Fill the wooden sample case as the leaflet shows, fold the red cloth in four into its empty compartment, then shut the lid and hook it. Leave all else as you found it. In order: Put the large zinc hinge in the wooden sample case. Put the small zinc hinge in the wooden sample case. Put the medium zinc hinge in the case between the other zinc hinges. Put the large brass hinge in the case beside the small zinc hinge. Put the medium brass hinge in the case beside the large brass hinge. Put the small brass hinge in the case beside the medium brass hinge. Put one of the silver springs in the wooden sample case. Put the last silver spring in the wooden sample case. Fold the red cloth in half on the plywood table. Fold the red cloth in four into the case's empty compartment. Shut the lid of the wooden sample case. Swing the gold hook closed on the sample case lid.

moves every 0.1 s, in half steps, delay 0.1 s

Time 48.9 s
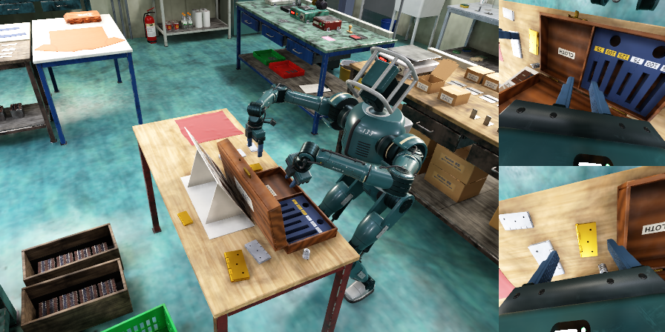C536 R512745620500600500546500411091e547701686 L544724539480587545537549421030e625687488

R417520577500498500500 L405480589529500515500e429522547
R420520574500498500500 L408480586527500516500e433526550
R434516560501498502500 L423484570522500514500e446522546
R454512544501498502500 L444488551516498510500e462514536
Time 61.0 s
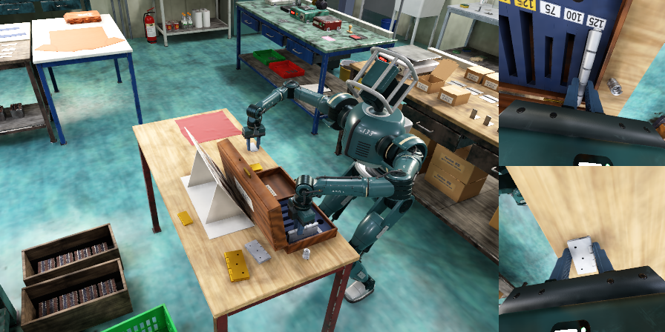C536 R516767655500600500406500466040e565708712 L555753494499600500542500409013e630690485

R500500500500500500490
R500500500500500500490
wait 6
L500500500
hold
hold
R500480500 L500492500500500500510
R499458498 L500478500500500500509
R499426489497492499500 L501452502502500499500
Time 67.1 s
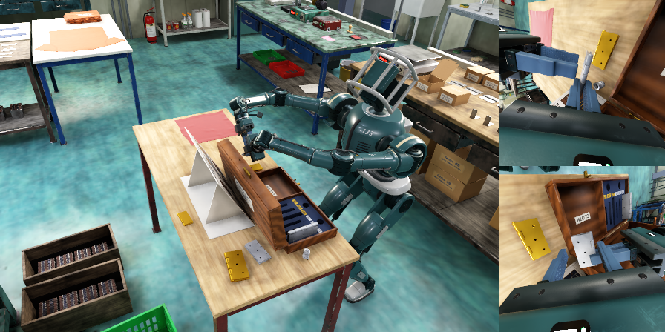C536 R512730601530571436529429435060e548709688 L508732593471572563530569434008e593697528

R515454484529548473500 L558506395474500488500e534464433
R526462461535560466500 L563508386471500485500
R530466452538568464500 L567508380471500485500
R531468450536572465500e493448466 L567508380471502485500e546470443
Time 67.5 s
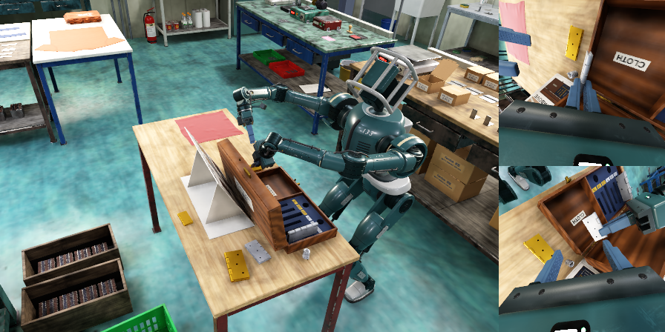C536 R515720597523579443485445418076e546699684 L521734569478586546536551422008e603690510

R531468450534574468500 L567508380471502485500e547468449
R530466452530576470500 L567508380468500484500e547472455
R530466452529578473500 L566508378468500484500e549476459
R530468452528580475500 L567506380471500485500e547482460
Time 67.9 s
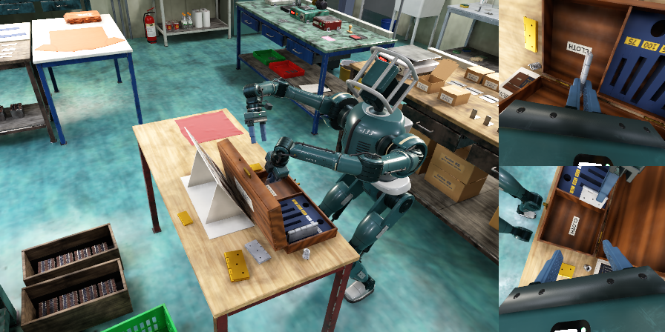C536 R522713586513588454432474431076e546687675 L535736543488596526540529413008e613684499

R530466452525582477500 L565506380471500485500e547482464
R530466452522584481500 L562512384471500485500e545484470
R530466452521584483500 L550530410477500489500
R530464452517584485500 L533548440483500493500
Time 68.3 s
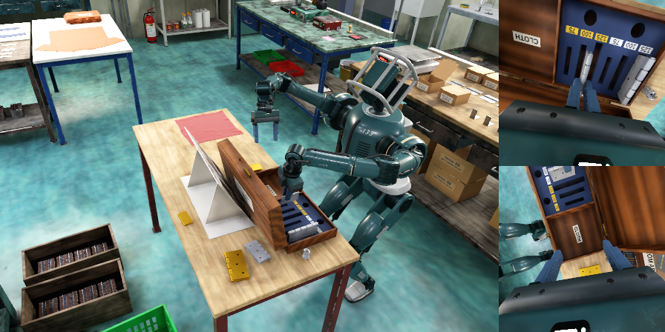C536 R529705576503594465402496480076e548674662 L549738519497600506542506410008e623681492

R530464452515584489500 L518556467
R530466452514586491500 L506548488496500497500
R530466452511586495500 L503528496
R530464452509586496500e547448427
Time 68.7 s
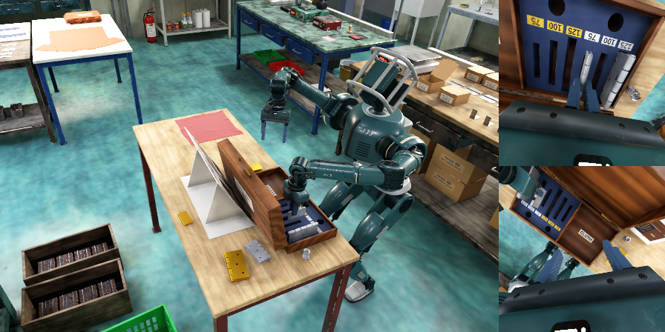C536 R535698566493597478409503542076e555663647 L552749513500600500542500409008e623685490

R529466455506582499500 L500498500
R527468458504576503500
R518478469501558502500
R513486481501538502500
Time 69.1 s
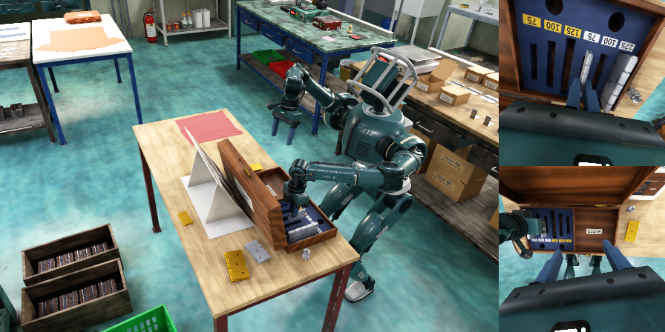C536 R541691556483598489447500585076e564656633 L552749513500600500542500409008e623685490

R506492490501518502500
hold
hold
hold
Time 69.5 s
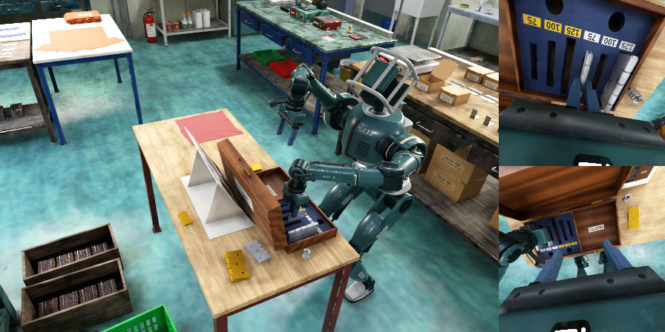C536 R542690555481598492458500591076e566655631 L552749513500600500542500409008e623685490

L488506494
L480512490
L483520493
L492524497
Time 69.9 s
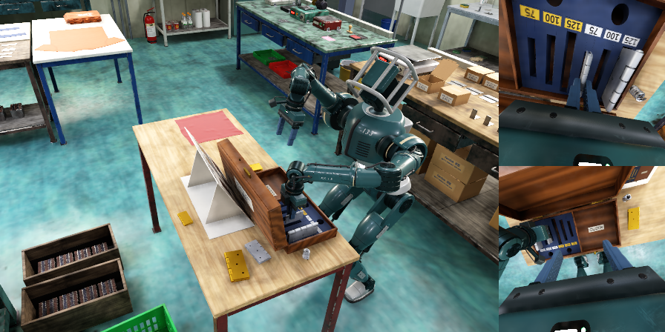C536 R542690555481598492458500591076e566655631 L549752511500600500542500409008e621687491

L497526499
L500526500
L500524500
L500522500e498504501
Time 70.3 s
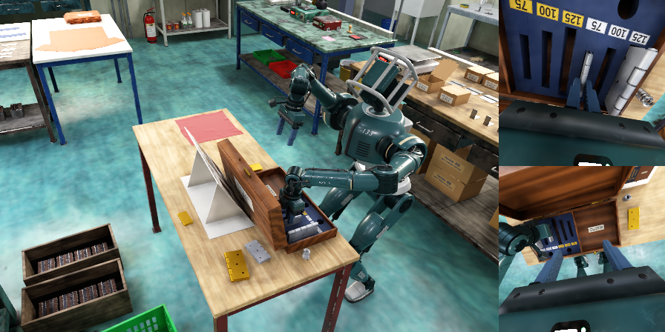C536 R542690555481598492458500591076e566655631 L549756511500600500542500409008e620689491

L500512500
L500502500
hold
hold
L500492500500500500510
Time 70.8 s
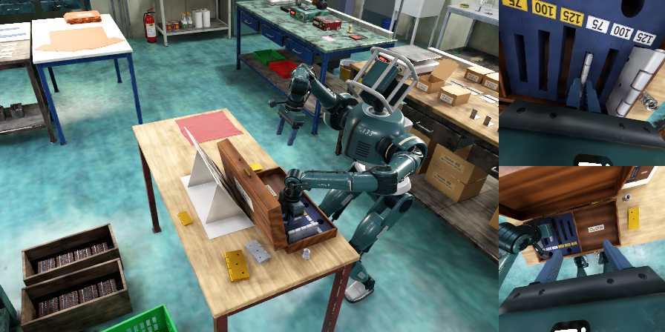C536 R542690555481598492458500591076e566655631 L549759511500600500542500409008e620690491

L500480500
L500462500
L502446499500502500500
L512424492500514500500
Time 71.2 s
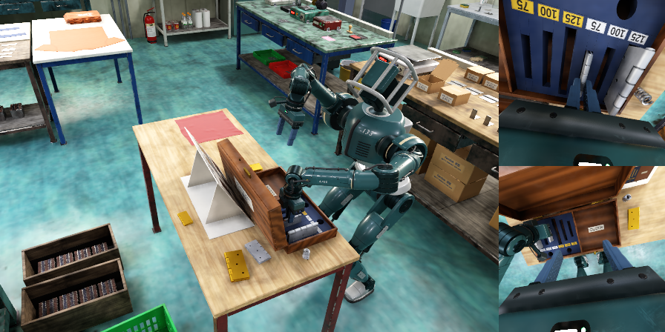C536 R542690555481598492458500591076e566655631 L549752511500600500542500409008e621687491

L524414484500528500540e530464493
L543438469500552500540e547476478
L561472456500574500540e562496464
L569494449500584500540e569510458
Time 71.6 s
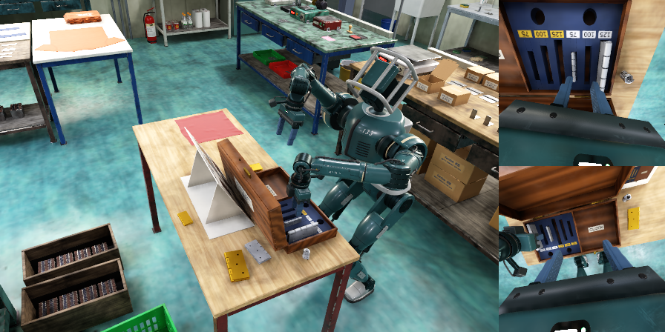C536 R542690555481598491458500591076e566655631 L557739505499600500506500400043e631683486

L571498449499586498534e570514462
L569496449499584498500e570518466
L567496450500584500500e570520471
L565496451500580500500e568518476
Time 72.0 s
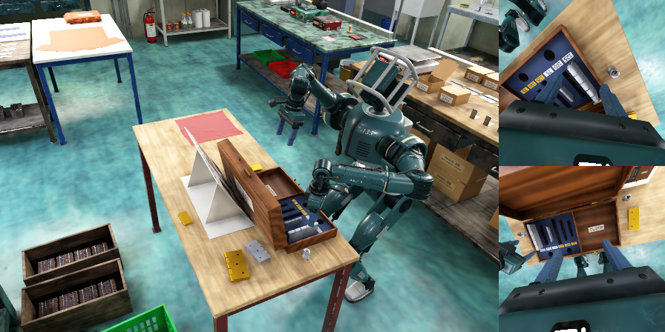C536 R542690555481598491458500591076e566655631 L572738494499600500446500416077e646686479

L562498457499574498500e558514483
L544498468499556498500
L528500480500536500500
L514500491500518500500
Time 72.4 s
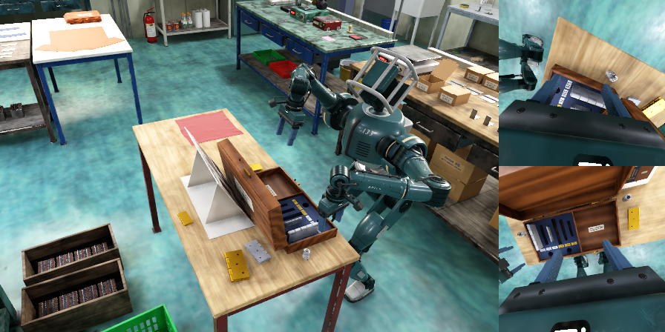C536 R542690555481598491458500591076e566655631 L582738487500600501416500445077e657689476

L505500496
hold
hold
B501500500
B507503500
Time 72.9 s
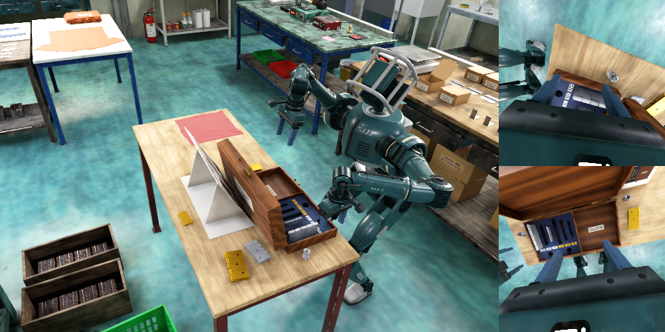C536 R542690555481598491458500591076e566655631 L583737486500600500415500447077e657689476

B518508500
B532514500
B544519500
B552522500
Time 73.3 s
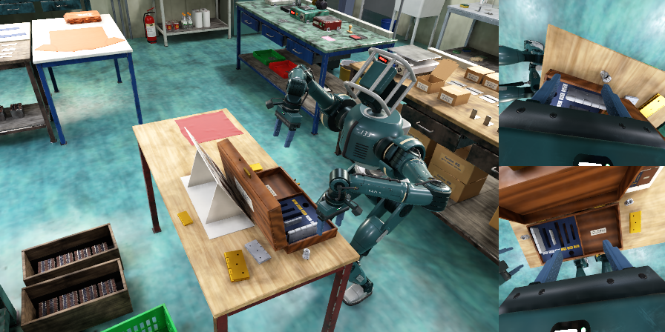C536 R536689547481598491458500591076e557655621 L576737479500600500415500447077e648689466

B555524499
L500500500 B556524499
B553523500
B546520500
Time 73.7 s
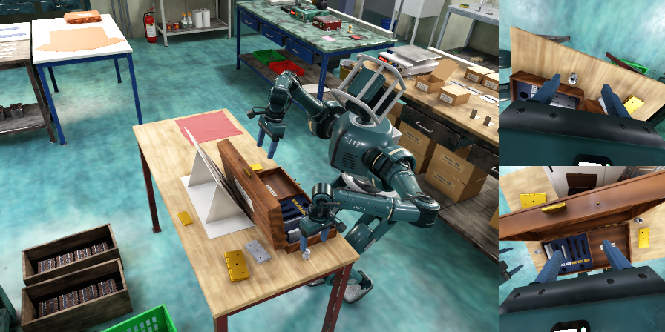C536 R518690528481598492458500591076e540655602 L558738459500600500415500447077e631689447

B537516500
B524510500
B511505500
hold
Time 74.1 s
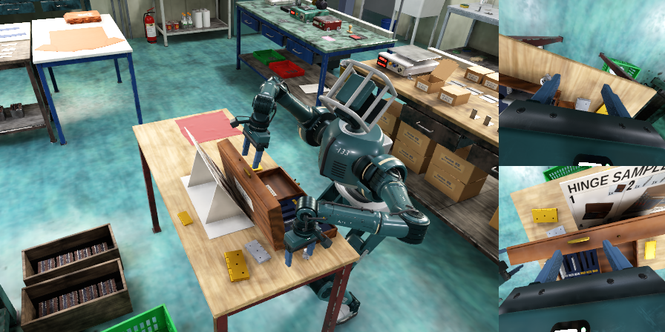C536 R508690516481598492458499591076e532655592 L548738448500600501415501447077e623689437

hold
hold
hold
hold
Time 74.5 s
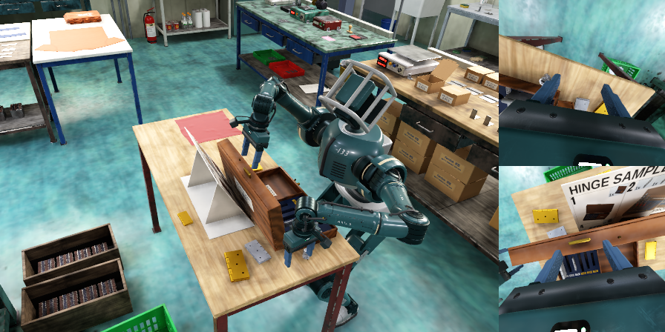C536 R508690516481598492458500591076e532655593 L548737448500600500415500447077e623689438

hold
R498514496
R496528495
R495536494
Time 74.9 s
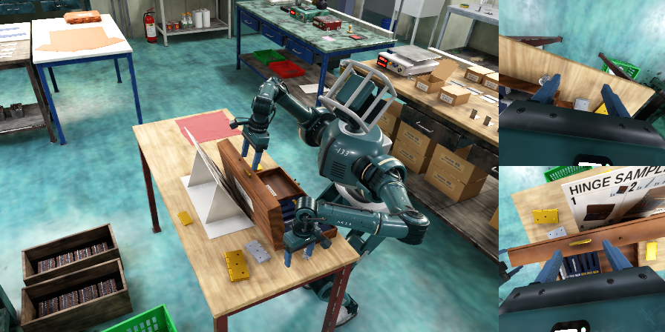C536 R508693516481598492458500591076e531656593 L548737448500600500415500447077e623689438

R494538492
R497536493
R497530493
R496516497
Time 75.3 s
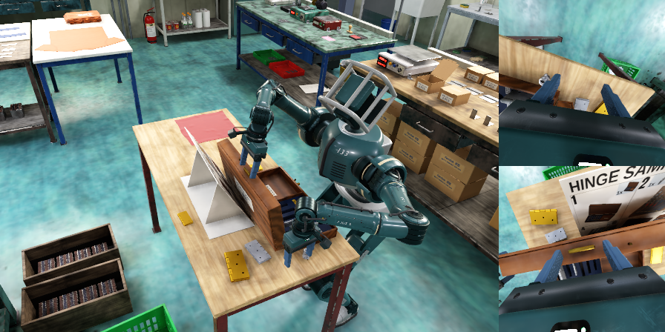C536 R507700514481598492458500591076e529658592 L548737448500600500415500447077e623689438

R499506498
hold
R500500500500500500470
R500500500
hold
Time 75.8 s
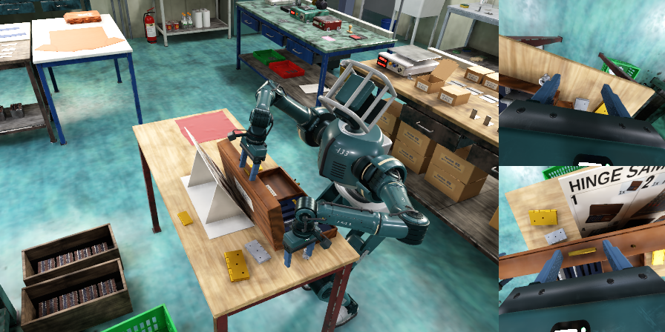C536 R507701514481598492458500591071e529659592 L548737448500600500415500447077e623689438

hold
hold
hold
hold
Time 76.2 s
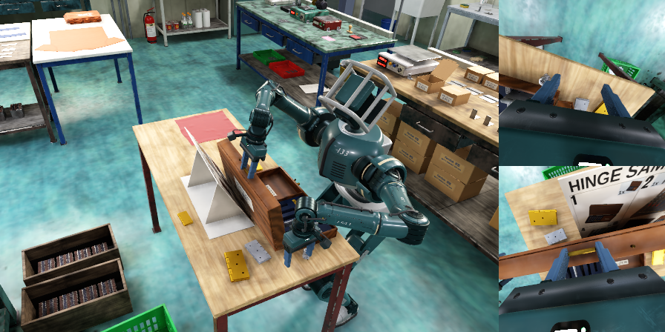C536 R507701514481598492458500591050e529659592 L548737448500600500415500447077e623689438

hold
R513496505501500497500
R528492513502500495500
R551488522505500491500
R565486529506500488500
R579490535506498484500
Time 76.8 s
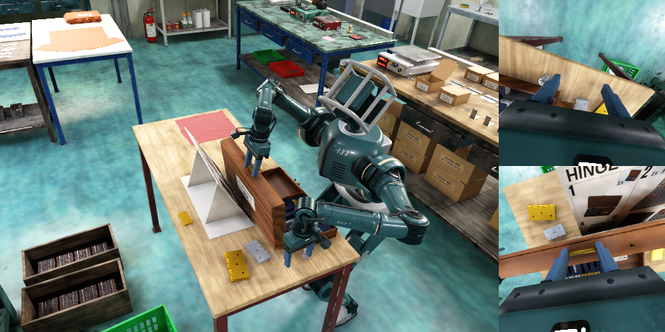C536 R514699517485599493458500591050e529656596 L548737448500600500415500447077e623689438

R587494538507498483500
R590504541509500482500
R590510541508502480500e504488527
R588520540508500480500e502492523
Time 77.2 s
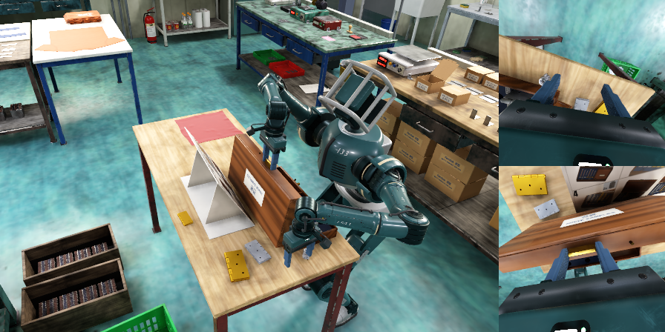C536 R532698526496600498458500591050e530653602 L548737448500600500415500447077e623689438

R587528538509500482500
R584536537509500478500
R581542535510500475506 L496498502
R576550535512500474505 L485492516
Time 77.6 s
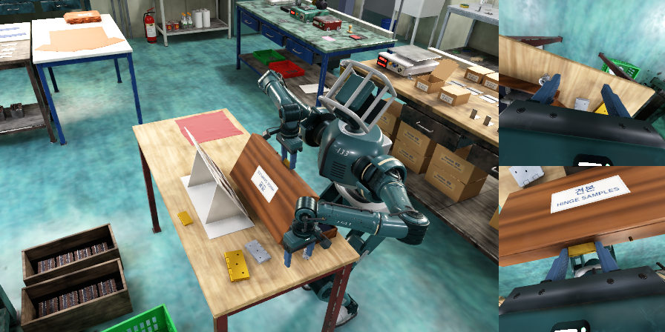C536 R550705534511599505458500591050e529654605 L548737448500600500415500447077e623689438

R571556533512500474500 L469484533
R565564529509500478500 L446478554
R559568525507500486500 L429478574500498500500
R552572522e495508489 L419498585e411476536
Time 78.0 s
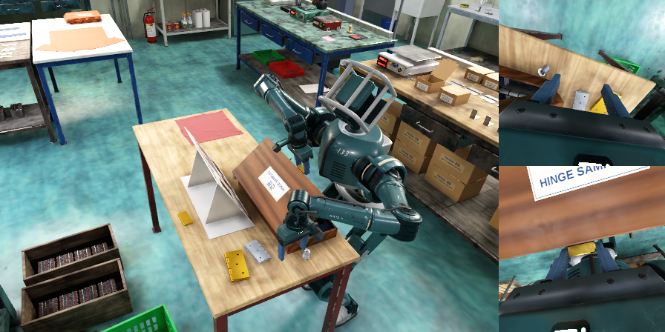C536 R563716541525596512458500591050e525658605 L542734455500600500415500447077e615687439

R545576521499500503500 L419524585500498500500e406488540
R536574516493500514500 L426552577e416506538
R528568513490500520500 L439570562e431520531
R520552508492500520500 L463568538
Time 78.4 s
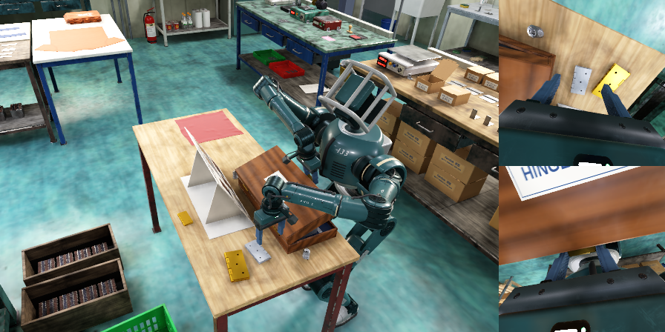C536 R574734546521597509458500591050e527657602 L523740474501600500416500446077e593686449

R512534506495500513500 L484554517
R505516502 L497530504
hold
hold
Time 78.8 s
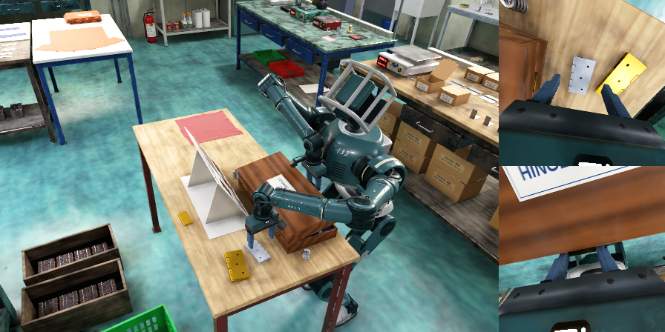C536 R576741547513599506458500591050e530654599 L520750478500600500416500446077e590689450

hold
hold
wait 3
L501514502
L502530504
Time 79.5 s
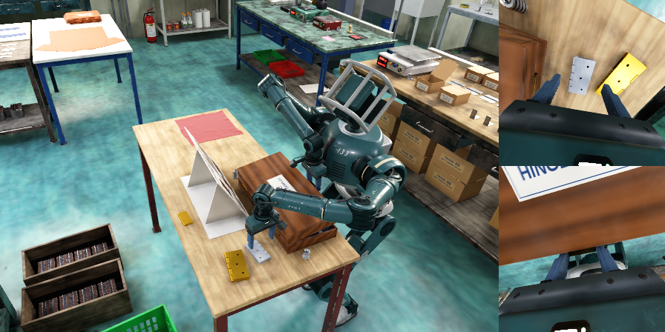C536 R576741547513599506458500591050e530654599 L520751478500600500416500446077e590689450

L502544504
L501548502
L500548500
L500546500e494516501
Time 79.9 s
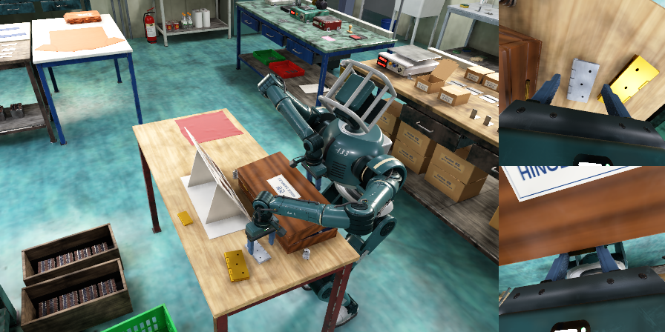C536 R576741547513599506458500591050e530654599 L520760478500600500416500446077e589694449

L500542500e495510503
L500534500
L500518500
L500506500
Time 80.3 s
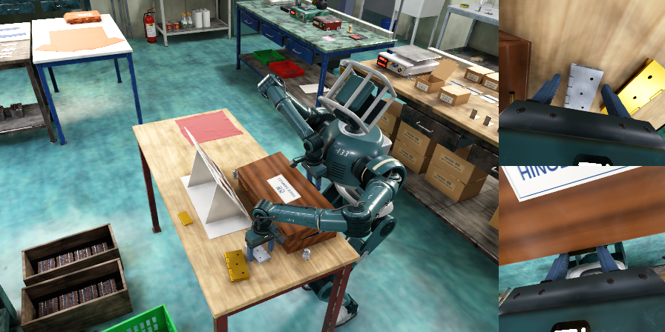C536 R576741547513599506458500591050e530655599 L520767478500600500416500446077e588696449

hold
L500502500500500500460
L500502500500500500460
L500502500500500500460
L500502500500500500460
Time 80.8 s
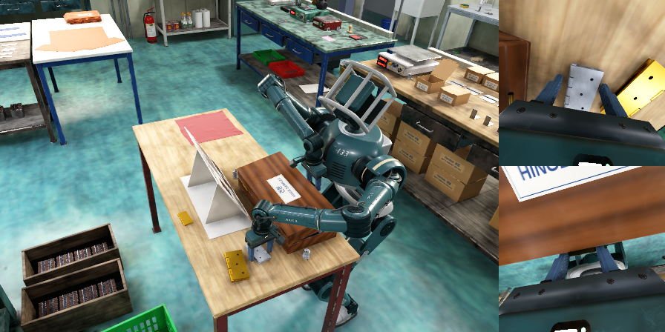C536 R576741547513599506458500591050e530655599 L520767478500600500416500446061e588696450

L502502499500500500460
L502502499500500500490
L502502499500500500490
L502502499500500500490
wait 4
L502482499
L502458499
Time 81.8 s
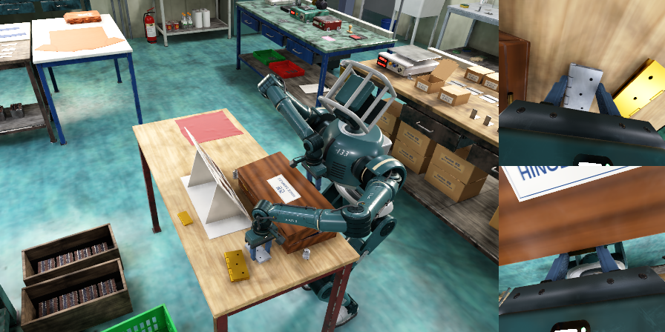C536 R576741547513599506458500591050e530655599 L520767478500600500416500446053e588696450

L498420501501498502500
L504394500503496501500
L521384499509482505500e540452487
R500496500 L545388496519464507500e567458473
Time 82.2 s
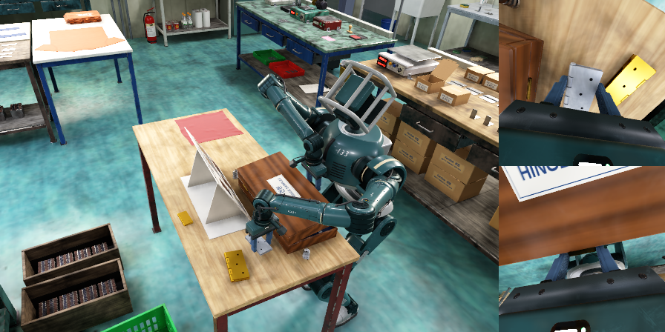C536 R576741547513599506458500591050e530655599 L521750478499600501417500444053e593688448

R497486499503500496500 L572408492530444508500e599480457
R493470494505500491500 L591428492540430505500e624506450
R485452492507500483500 L599452490549422501500e640526453
R477436489510500480500 L600470492553422495500e643538465
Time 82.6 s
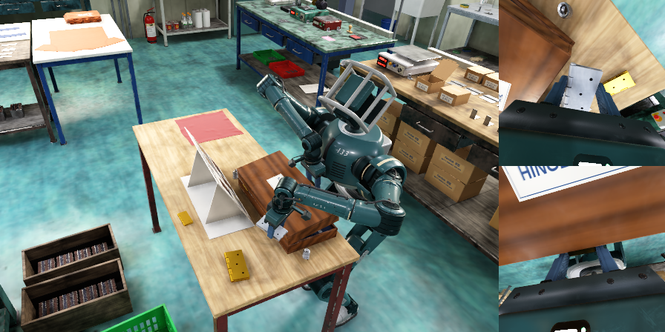C536 R575737546518598509458500591050e527657601 L537732477489597522448514416053e618688439

R467428482507500483500 L602490491555426489500e641552479
R459426480505500491500 L602502491555430485500e643562494
R451426477498500501500 L599512490557434480500
R445430473495500509500 L591518490554440479500
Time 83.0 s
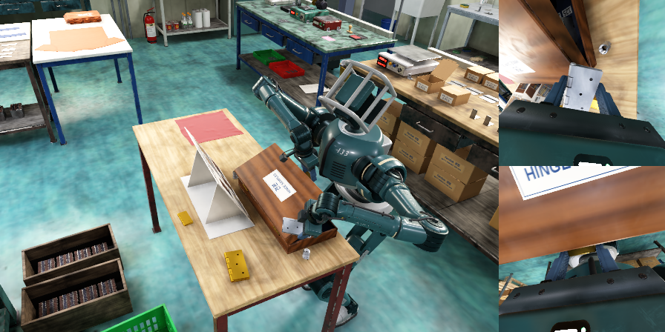C536 R569724543529595514457499590050e524659604 L556730475478586547493546412053e641697436

R440436471493500517500 L567518492542456482500
R434440467489500523500 L545514496529472486500
R428446466488500526500 L523508498515488490500
R426454465487502524500
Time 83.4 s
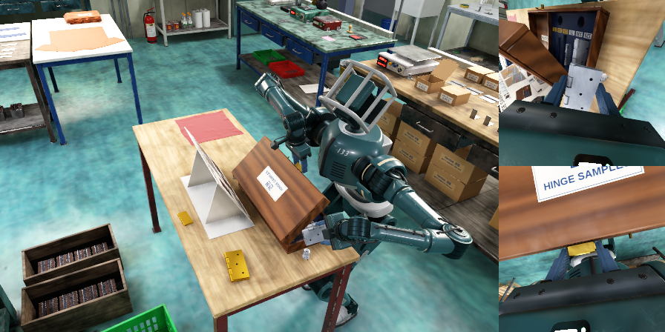C536 R555708537517598508457500590050e528655605 L571733473470571563529570435053e662708441

R422460462489500523500
R419466461490500520500
R419474461491500518500
R419482461491500518500e506500480 L500500500501500502500
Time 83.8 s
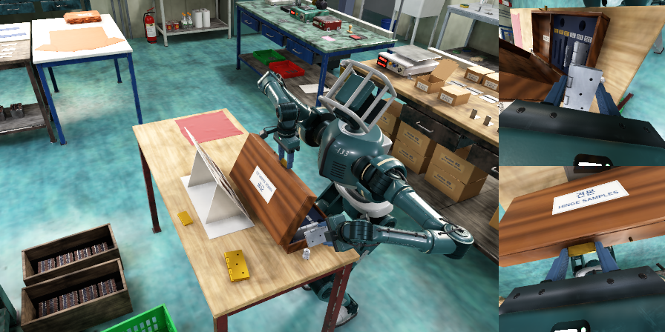C536 R539700529502600501457500590050e529654602 L572733473471571564530570436053e662708441

R417490460493500517500e506502475
R417496460493500517500
R422504462492500515500 L499498498
R432508468493500514500
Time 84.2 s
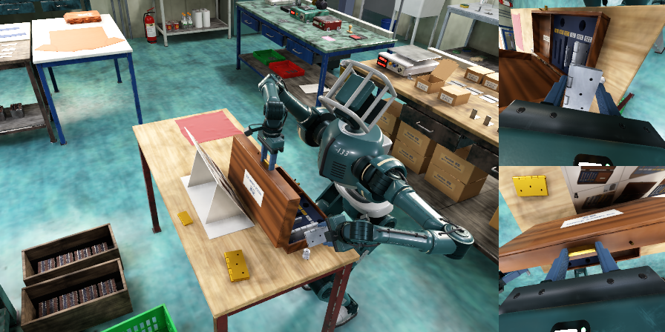C536 R521698521491600496458500591050e530656597 L572734473470571564530571436053e663708441

R445510473494500512500 L500498500
R457510479495500509500
R468508484497500508500
R476508487496500506500
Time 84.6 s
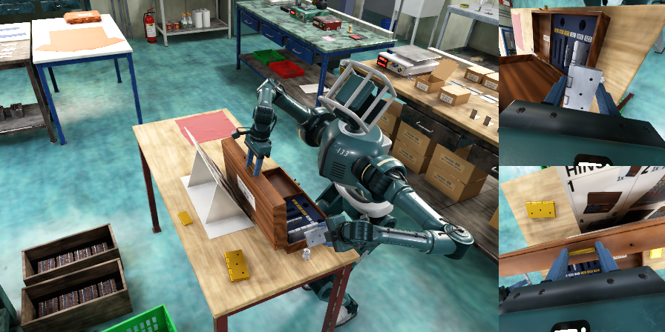C536 R510700515484598492458500591050e529658593 L572734473470571564530571436053e662708441

R486504493
R496502497499500503522
hold
R503500501500500500500
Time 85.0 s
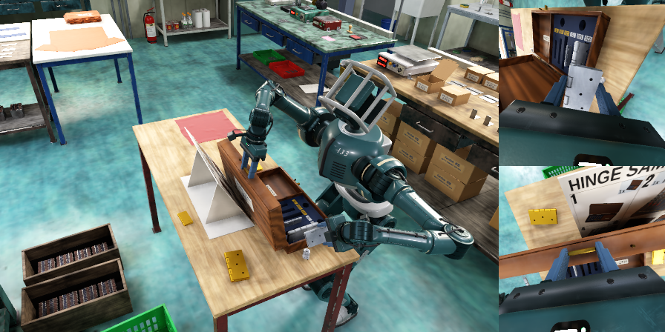C536 R507701514481598491458500591055e528659592 L572734473470571564530571436053e662708441

hold
hold
hold
R500496500
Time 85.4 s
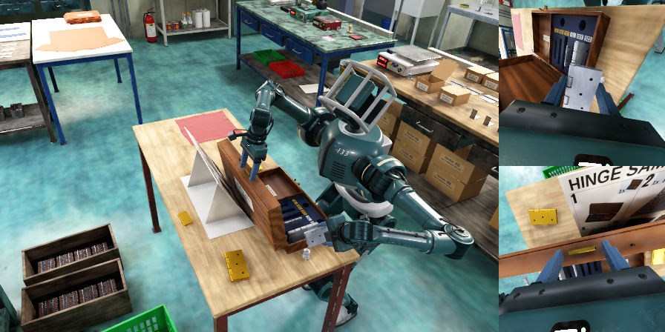C536 R507701514481598491458500591072e528659592 L572734473470571564530571436053e662708441

R503480501
R512462506
R531458514
R553466523
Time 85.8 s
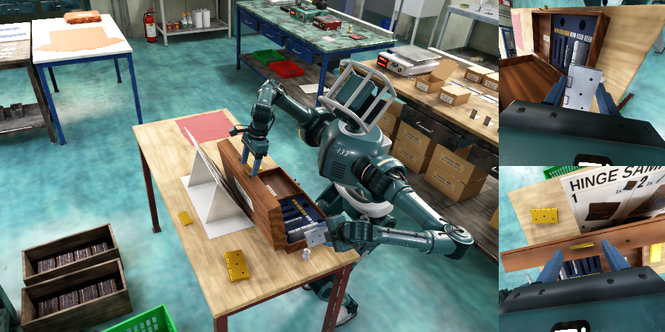C536 R510694516481598491458500591072e530656593 L572734473470571564530571436053e662708441

R580484533500494500500
R600500534499482498463
R595516513498454496500e498490534
R577528485496426497500
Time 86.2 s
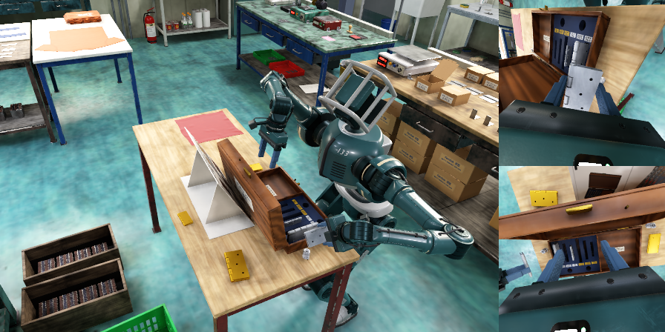C536 R529694521483598488443501582060e532652602 L572733473470571564529571436053e662708441

R553536463496414500500
R538536453492410502500
R531534450488410503500
R530532450487410506500
